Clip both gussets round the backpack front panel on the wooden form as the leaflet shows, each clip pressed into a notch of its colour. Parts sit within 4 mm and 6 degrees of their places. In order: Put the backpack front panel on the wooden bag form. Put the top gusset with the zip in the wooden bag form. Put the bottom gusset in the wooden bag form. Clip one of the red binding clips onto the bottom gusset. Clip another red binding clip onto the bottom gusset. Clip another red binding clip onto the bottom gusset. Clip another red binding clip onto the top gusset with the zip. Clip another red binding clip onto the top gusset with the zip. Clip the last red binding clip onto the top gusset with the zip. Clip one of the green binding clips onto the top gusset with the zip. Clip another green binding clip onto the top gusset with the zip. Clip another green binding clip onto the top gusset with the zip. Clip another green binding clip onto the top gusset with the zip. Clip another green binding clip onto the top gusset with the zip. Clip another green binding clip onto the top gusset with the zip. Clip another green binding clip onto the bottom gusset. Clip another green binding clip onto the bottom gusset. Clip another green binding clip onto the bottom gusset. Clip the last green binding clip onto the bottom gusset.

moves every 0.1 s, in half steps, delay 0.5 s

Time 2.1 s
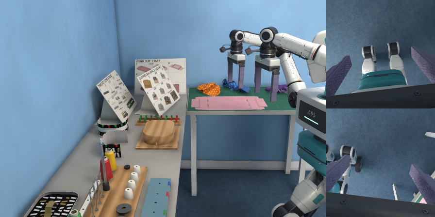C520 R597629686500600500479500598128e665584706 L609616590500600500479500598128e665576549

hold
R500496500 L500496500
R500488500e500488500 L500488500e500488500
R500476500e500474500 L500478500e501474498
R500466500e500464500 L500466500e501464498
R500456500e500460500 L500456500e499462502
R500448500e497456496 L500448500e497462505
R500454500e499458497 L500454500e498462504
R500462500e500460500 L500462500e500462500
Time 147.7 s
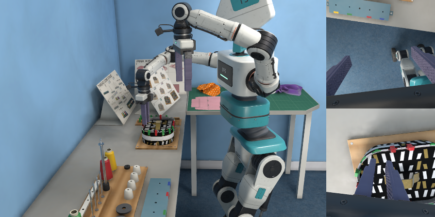C520 R471671665499600500535501594021e513589726 L517586544500600500483500599128e584549528

R478530603500490500500
R478540598503490499500e516516523
R479544596503488499500e512518517
R479544592502488501500e511518514
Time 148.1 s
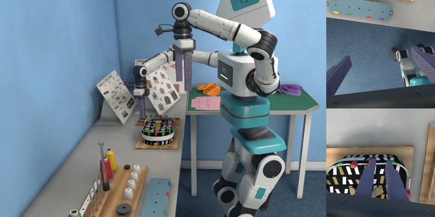C520 R465671689500600499527501596021e520590740 L517586544500600500483500599128e584549528

R485536575501492503500
R490522550499496502500
R493510525500498500500
hold
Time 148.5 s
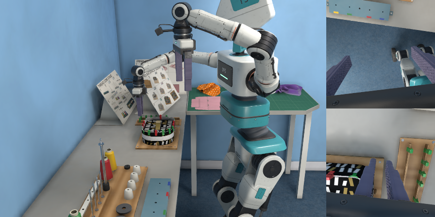C520 R460677712500600500518500598021e525594748 L517586544500600500483500599128e584549528

hold
R500498500502500501500
hold
R500502500
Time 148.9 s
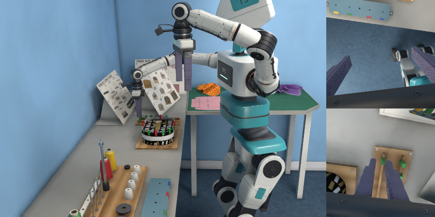C520 R457685729500600499511501599021e526598750 L517586544500600500483500599128e583549528

R500508500
R500514500
R501520498
R501524498
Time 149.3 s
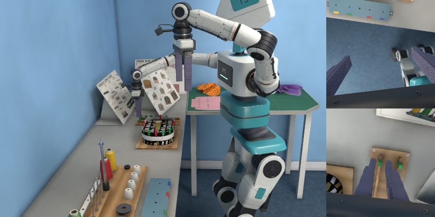C520 R457685730500600500511500599021e526598750 L517586544500600500483500599128e583549528

R500520500
R497510501
R500504500
hold
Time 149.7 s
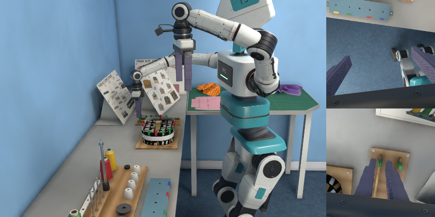C520 R457687730500600500511500599021e526599750 L517586544500600500483500599128e583549528

hold
R500500500500500500479
hold
hold
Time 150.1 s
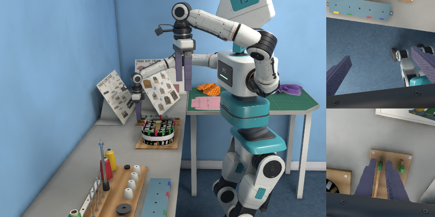C520 R456691730500600500511500599021e525601749 L517586544500600500483500599128e583549528

hold
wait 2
R500498500
R500488500
R501476498500504500500
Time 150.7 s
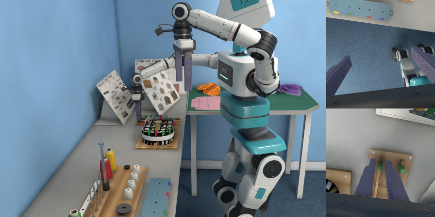C520 R457691729500600500511500599013e526601749 L517586544500600500483500599128e583549528

R501458483500512500500
R504444462500518500500
R510448436500524500500e492468489
R514456414500530500500
R516462399501532498500
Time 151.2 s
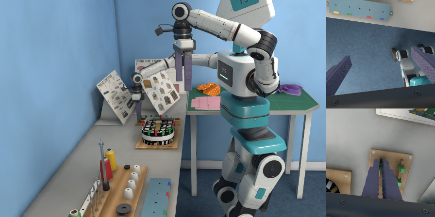C520 R457690729500600500511500599007e526601750 L517586544500600500483500599128e583549528

R515464397499530497500
R514466396498530499500
R516470395498532499500e475478455
R517476393500532500500
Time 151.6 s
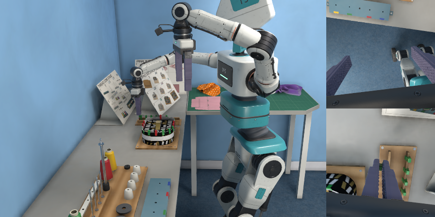C520 R458679721499600500524500597007e526595750 L517586544500600500483500599128e583549528

R515482392500530500500
R515490392498530499500
R515496392498530499500e476494433
R514504399499530502500e478494430
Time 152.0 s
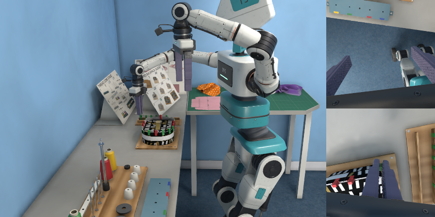C520 R461671698500600501547500588007e521591742 L517586544500600500483500599128e583549528

R514508409499528502500e483498437
R509514438500522500500
R505516467500514500500
R500510487497508501500
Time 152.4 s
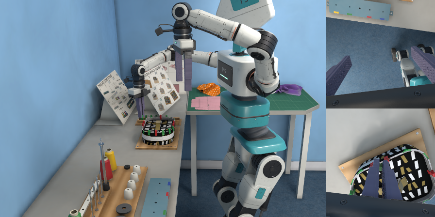C520 R465667674500600501566499575007e515588729 L517586544500600500483500599128e584549528

R500502496
hold
hold
R499508502
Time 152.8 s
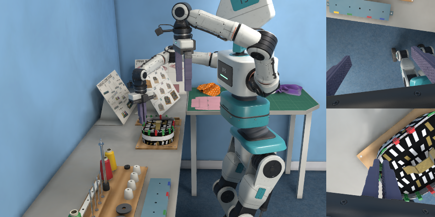C520 R468669655500600501580499560007e511588715 L517586544500600500483500599128e584549528

R500516500
R500524500
R501528498
R500528500
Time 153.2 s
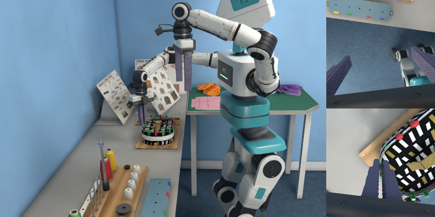C520 R468670653500600500582500557007e510588714 L517586544500600500483500599128e584549528

R500526500
R500520500
R502522501
hold
